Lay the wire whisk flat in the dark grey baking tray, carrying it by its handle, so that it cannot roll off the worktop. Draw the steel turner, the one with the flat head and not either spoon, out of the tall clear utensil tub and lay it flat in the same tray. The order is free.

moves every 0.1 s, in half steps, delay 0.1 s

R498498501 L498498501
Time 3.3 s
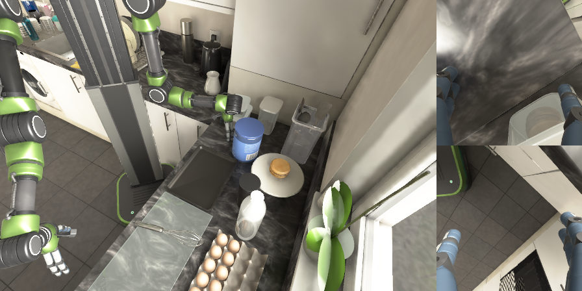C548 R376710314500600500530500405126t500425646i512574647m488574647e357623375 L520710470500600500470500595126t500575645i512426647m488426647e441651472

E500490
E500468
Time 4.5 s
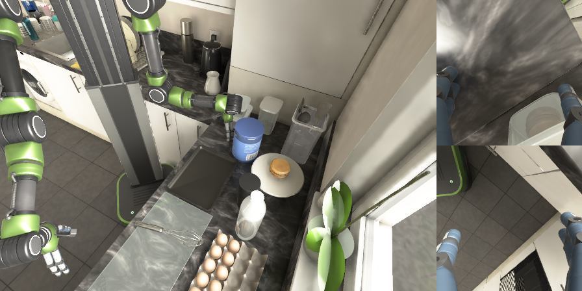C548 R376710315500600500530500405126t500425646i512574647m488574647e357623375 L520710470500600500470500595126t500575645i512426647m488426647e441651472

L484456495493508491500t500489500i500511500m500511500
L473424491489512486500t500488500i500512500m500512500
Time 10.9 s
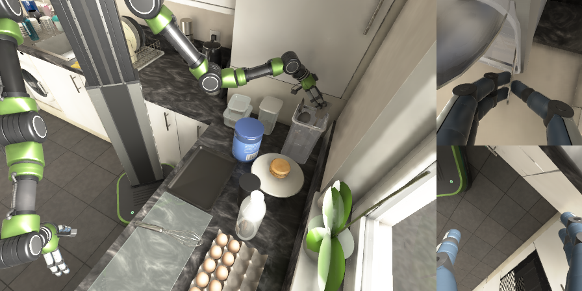C548 R376710315500600500530500405126t500425646i512574647m488574647e357623375 L623647451555555437559529576000t500509644i512496646m488495646e498632472

L490400497t500479488
L490384497
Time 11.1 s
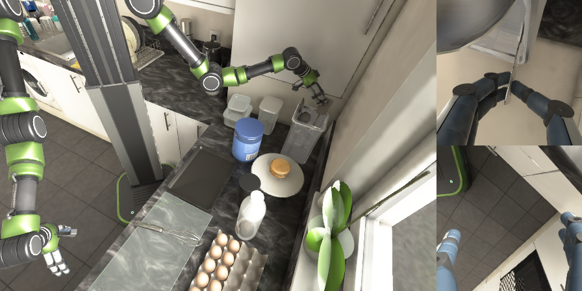C548 R376710315500600500530500405126t500425646i512574647m488574647e357623375 L623642451555555437559529576000t500508644i512496646m488495646e499632472

L490374497
L489370496
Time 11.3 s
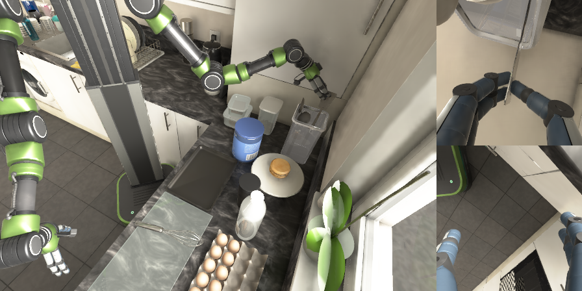C548 R376710315500600500530500405126t500425646i512574647m488574647e357623375 L622631451555555437559529576000t500508644i512496646m488495646e502629472

L489368496
L489368496
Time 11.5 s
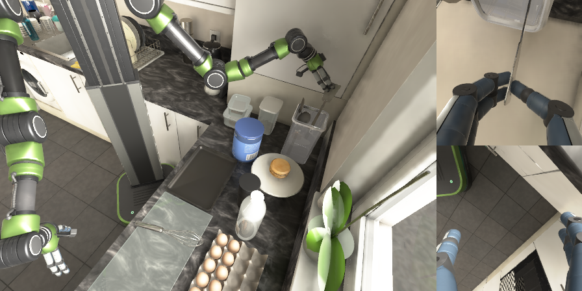C548 R376710315500600500530500405126t500425646i512574647m488574647e357623375 L621623450555555437559529576000t500508644i512496646m488495646e504627472

L488368497
L488368497
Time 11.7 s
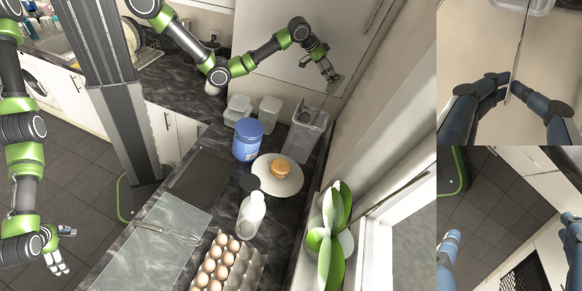C548 R376710315500600500530500405126t500425646i512574647m488574647e357623375 L621609450555555437559529576000t500508644i512496646m488495646e510622472

L488370497
L489378496
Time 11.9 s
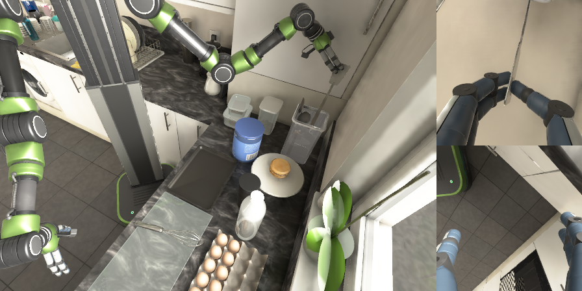C548 R376710315500600500530500405126t500425646i512574647m488574647e357623375 L620599449555555437559529576000t500508644i512496646m488495646e514617472

L490396497
L492420499
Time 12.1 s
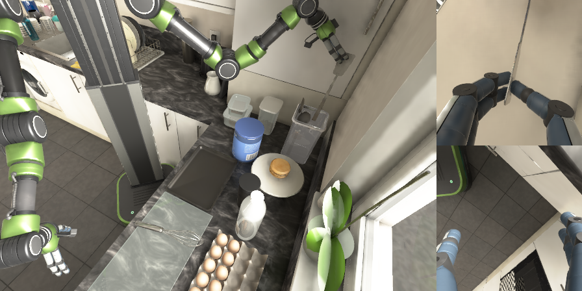C548 R376710315500600500530500405126t500425646i512574647m488574647e357623375 L619589449555555437559529576000t500508644i512496646m488495646e518613472

L493450501
hold
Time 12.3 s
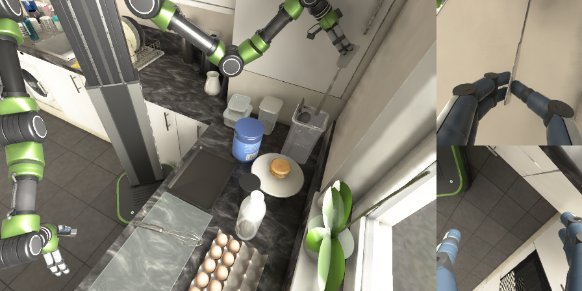C548 R376710315500600500530500405126t500425646i512574647m488574647e357623375 L619584449555555437559529576000t500508644i512496646m488495646e519611471

hold
hold
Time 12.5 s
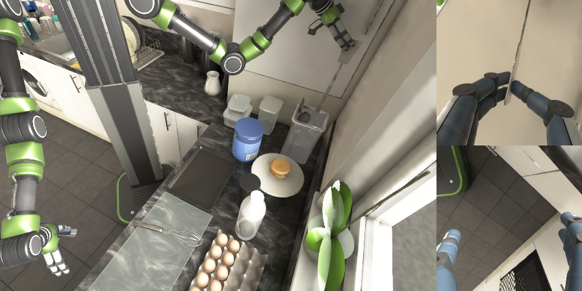C548 R376710315500600500530500405126t500425646i512574647m488574647e357623375 L619581449555555437559529576000t500508644i512496646m488495646e520609471

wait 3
L494496502
hold
hold
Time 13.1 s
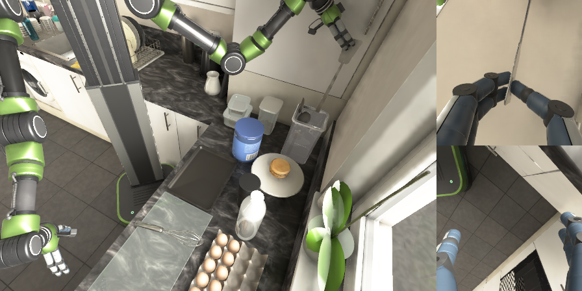C548 R376710315500600500530500405126t500425646i512574647m488574647e357623375 L619581449555555437559529576000t500508644i512496646m488495646e520609471

hold
L495488481500500497500
L493480458502500493500t500480489m500521488
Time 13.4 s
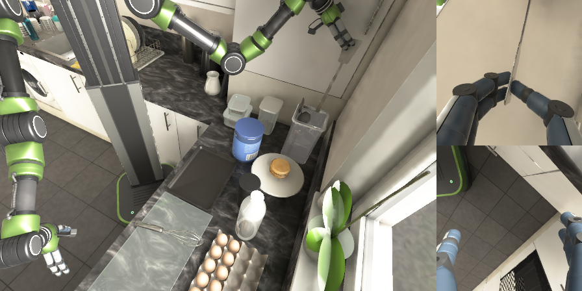C548 R376710315500600500530500405126t500425646i512574647m488574647e357623375 L619581449555555437559529576000t500508644i512496646m488495646e520609471

L486470423506502488500
L474468398507504487500
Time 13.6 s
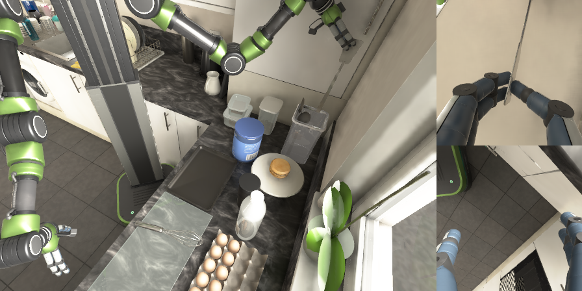C548 R376709315500600500530500405126t500425646i512574647m488574647e357623375 L619580446555554437559528576000t500508644i512496646m488495646e520609470

L458476381510504490500
L443488377514506495500
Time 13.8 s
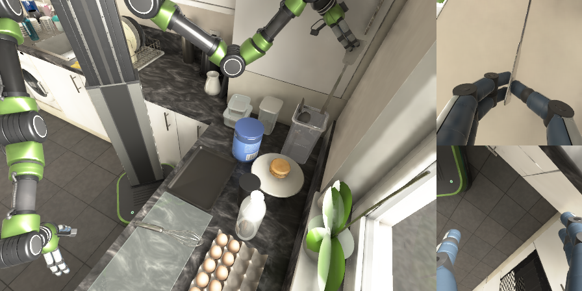C548 R376710315500600500530500405126t500425646i512574647m488574647e357623375 L617577436557553438561523576000t500509644i512496646m488496646e519610462

L428506381516506498500
L419522388518508504500
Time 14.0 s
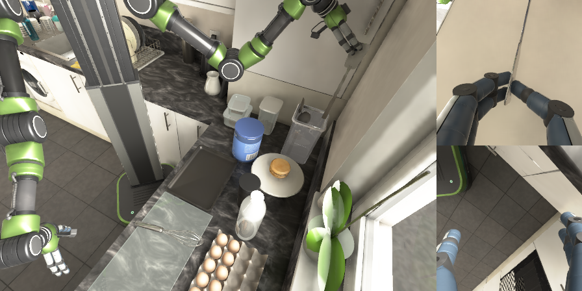C548 R376710314500600500530500405126t500425646i512574647m488574647e357623375 L614576428557555439562520576000t500509644i512496646m488496646e518610458

L412538399521508507500
L408548407522508508500
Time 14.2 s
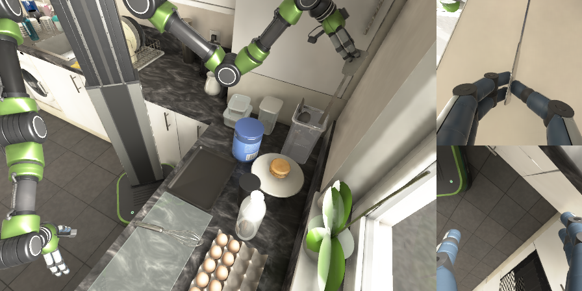C548 R376710314500600500530500405126t500425646i512574647m488574647e357623375 L607578418556558440564516575000t500509644i512496646m488496646e515612452

L404556412525508509500
L404562418526508510500
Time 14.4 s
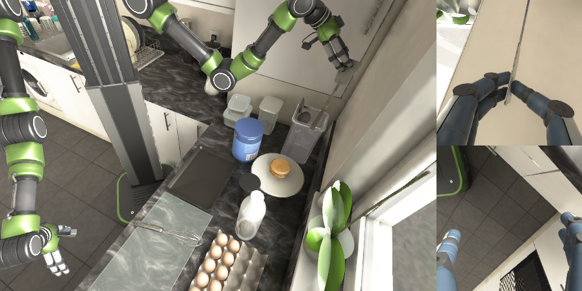C548 R376710315500600500530500405126t500425646i512574647m488574647e357623375 L598583408552564444565512575000t500509644i512496646m488496646e509616444

L402568422527508512500
L401570427527508512500
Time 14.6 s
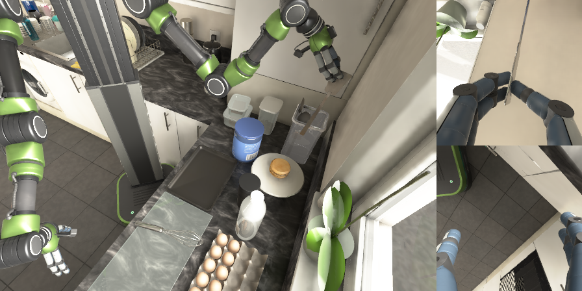C548 R376710315500600500530500405126t500425646i512574647m488574647e357623375 L592587402550568447566510574000t500509644i512496646m488496646e507617441

L399574431529508511500
L399574434530510512500
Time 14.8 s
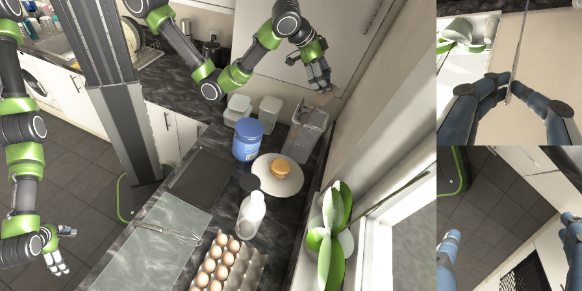C548 R376710314500600500530500405126t500425646i512574647m488574647e357623375 L582595394546575452568505573000t500509644i512496646m488496646e499622435

L399576439531510511500
L398578440531510511500
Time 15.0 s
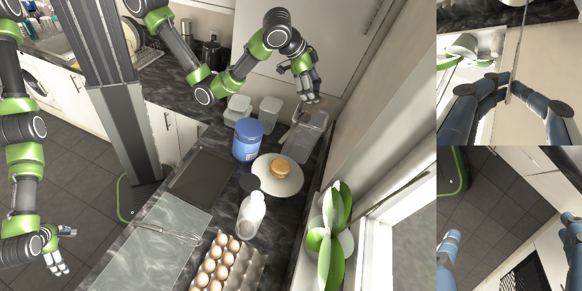C548 R376710314500600500530500405126t500425646i512574647m488574647e357623375 L576600390543579456569502572000t500509644i512496646m488496646e496623433

L399582444531510511500
L397582448534510511500
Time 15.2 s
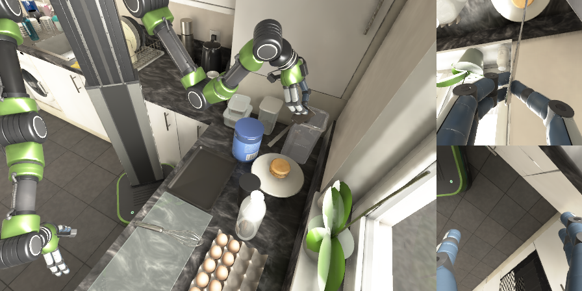C548 R376710314500600500530500405126t500425646i512574647m488574647e357623375 L566609384538585464572497569000t500509644i512496646m488496646e488627429

L398586453536510510500
L396586457539512511500
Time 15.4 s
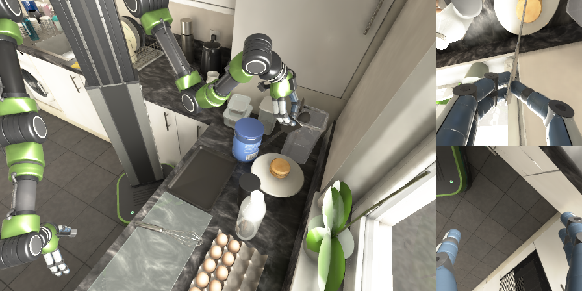C548 R376710314500600500530500405126t500425646i512574647m488574647e357623375 L560614381535588470573494568000t500509644i512496646m488496646e485628428

L397588461540512509500t500480490i500520489
L396592467542514508500
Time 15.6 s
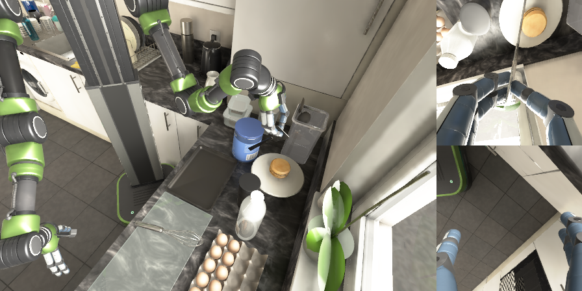C548 R376710314500600500530500405126t500425646i512574647m488574647e357623375 L549624376531593481576487563000t500509644i512496646m488496646e476632426

L398592473543514507500
L399596477545516509500
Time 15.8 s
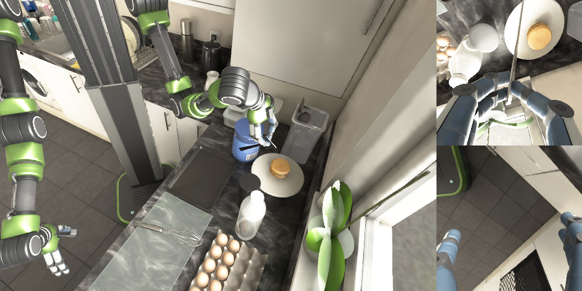C548 R376710314500600500530500405126t500425646i512574647m488574647e357623375 L541632373529595491579482558000t500509644i512496646m488497646e471634426

L401596480546516507500
L404598483546516507500
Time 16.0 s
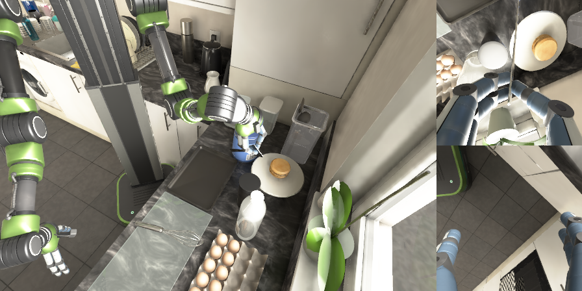C548 R376710314500600500530500405126t500425646i512574647m488574647e357624375 L532640371526596502582476552000t500509644i512496646m488497645e466635426

L407598488548516506500
L410600491546518505500
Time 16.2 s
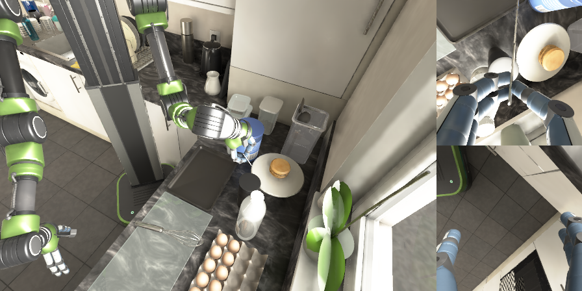C548 R376710314500600500530500405126t500425646i512574647m488574647e357624375 L526646370525596511584473547000t500509644i512496646m488497645e464636426

L414604493546518505500t500479489i500521488m500518490
L418608495545518506500
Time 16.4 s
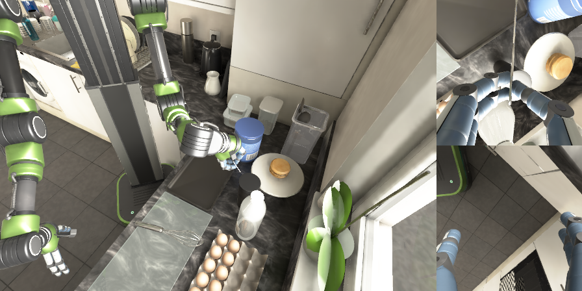C548 R376710314500600500530500405126t500425646i512574647m488574647e357623375 L519655370525594523587468539000t500509644i512495646m488497645e460637426

L422614497545518506500
L428618498544520504500
